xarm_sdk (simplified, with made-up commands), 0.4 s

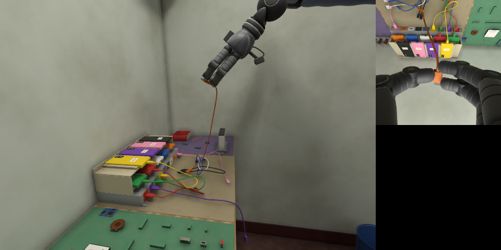R 735 -67 1191, 64 17 -75, -24 97 1, 6, tips 0 -17 159, 15 8 161, -15 14 160. Base. Camera 495 499 1200, 49 -84 -23, -87 -49 -5
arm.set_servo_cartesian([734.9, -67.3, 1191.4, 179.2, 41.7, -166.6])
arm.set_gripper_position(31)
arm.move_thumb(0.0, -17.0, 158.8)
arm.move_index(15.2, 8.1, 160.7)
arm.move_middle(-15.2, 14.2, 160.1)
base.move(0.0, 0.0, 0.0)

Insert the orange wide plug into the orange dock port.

arm.set_servo_cartesian([742.3, -72.1, 1241.4, 180.4, 43.3, -187.0])
arm.set_gripper_position(0)
arm.move_thumb(0.0, -8.0, 153.7)
arm.move_index(15.2, 0.8, 156.3)
arm.move_middle(-15.2, 7.9, 156.9)
